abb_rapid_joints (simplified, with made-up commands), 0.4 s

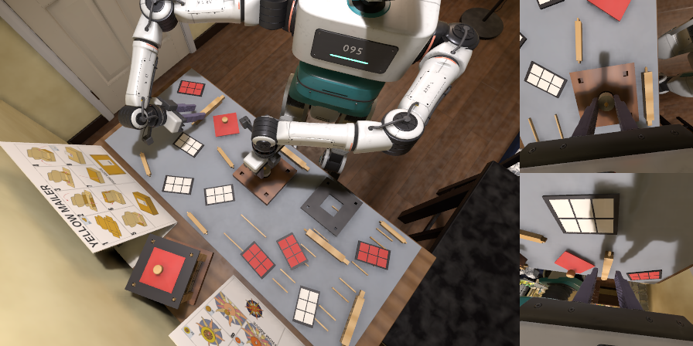R joints 102 70 -126 79 -59 107 29, 282 -445 58, -64 30 -71, -42 -91 0, 40. L joints 92 -14 -96 65 -85 85 -35, 420 -144 62, 0 0 -100, -91 41 0, 36. Torso joints 375. Base. Camera 717 -52 894, -32 -12 -94, -31 95 -1
T_ROB_R: MoveAbsJ [102.2,70.3,-125.7,78.7,-58.9,107.1,28.6], v10, fine, tool0;
T_ROB_R: g_MoveTo 40.4;
T_ROB_L: MoveAbsJ [92.0,-14.3,-96.4,65.3,-85.2,84.6,-34.8], v10, fine, tool0;
T_ROB_L: g_MoveTo 36.5;
Set_torso [374.9];
Set_base [0.0,0.0,0.0];

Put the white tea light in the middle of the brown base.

T_ROB_R: MoveAbsJ [97.7,68.6,-126.0,76.6,-58.8,103.1,26.4], v80, fine, tool0;
T_ROB_L: MoveAbsJ [90.7,-14.4,-97.4,65.1,-86.0,83.5,-34.8], v40, fine, tool0;
T_ROB_L: g_MoveTo 33.7;
Set_base [-0.2,0.0,0.0];
